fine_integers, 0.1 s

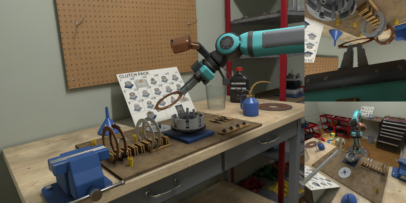R 646 258 214, 60 46 -65, -73 66 -20, 11. Camera 3 968 361, 75 -64 -19, -66 -75 -8
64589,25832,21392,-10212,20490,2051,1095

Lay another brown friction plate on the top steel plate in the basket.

63703,20000,18405,-8168,19518,3622,6
